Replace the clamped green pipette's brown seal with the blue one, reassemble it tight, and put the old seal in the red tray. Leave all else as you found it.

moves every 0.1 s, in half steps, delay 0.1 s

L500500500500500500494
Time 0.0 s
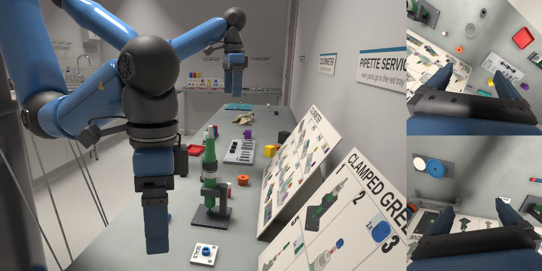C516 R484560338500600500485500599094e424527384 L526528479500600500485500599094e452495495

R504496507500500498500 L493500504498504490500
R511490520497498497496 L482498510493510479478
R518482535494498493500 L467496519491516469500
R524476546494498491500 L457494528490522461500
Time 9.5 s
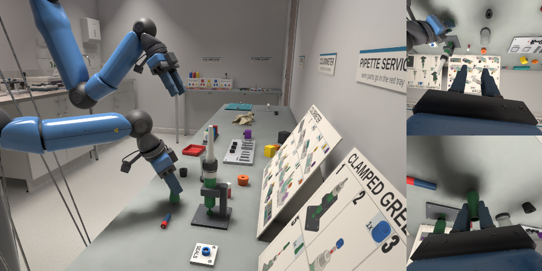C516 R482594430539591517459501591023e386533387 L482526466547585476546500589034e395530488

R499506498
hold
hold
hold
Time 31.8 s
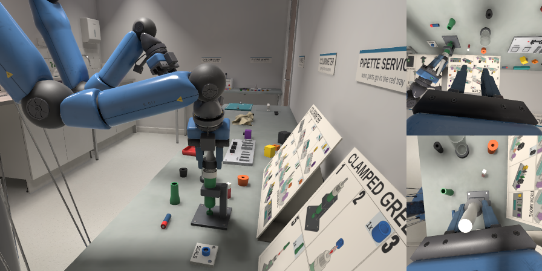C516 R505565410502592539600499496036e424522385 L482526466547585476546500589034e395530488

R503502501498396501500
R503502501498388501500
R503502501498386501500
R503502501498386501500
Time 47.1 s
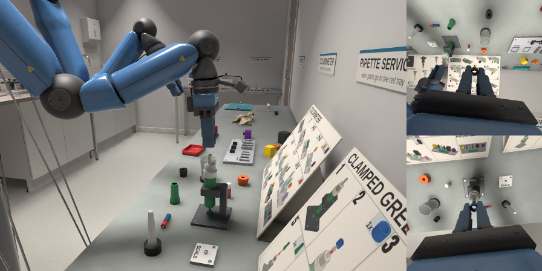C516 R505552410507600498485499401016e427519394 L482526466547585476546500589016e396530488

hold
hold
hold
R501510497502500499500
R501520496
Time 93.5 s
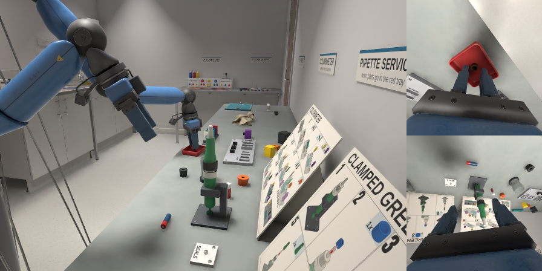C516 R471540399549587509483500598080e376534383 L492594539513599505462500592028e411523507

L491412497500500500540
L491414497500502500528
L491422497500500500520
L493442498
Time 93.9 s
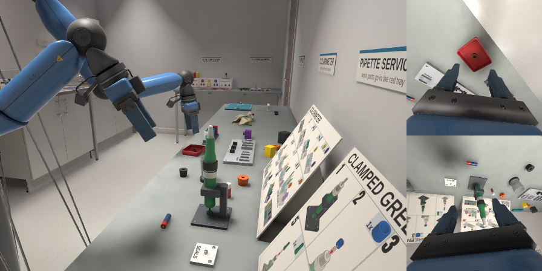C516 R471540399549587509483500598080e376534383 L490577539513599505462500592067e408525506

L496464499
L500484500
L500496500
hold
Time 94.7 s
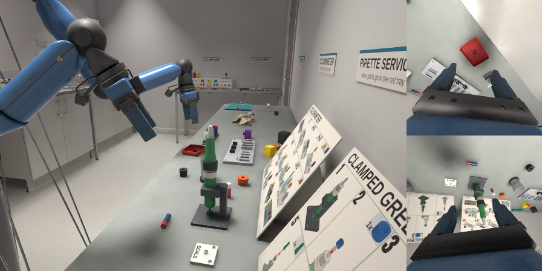C516 R471540399549587509483500598080e376534383 L489566539513599505462500592079e409524506

hold
hold
hold
hold
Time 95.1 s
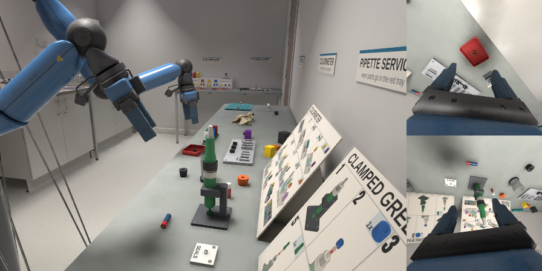C516 R471540399549587509483500598080e376534383 L489566539513599505462500592079e409524506

done
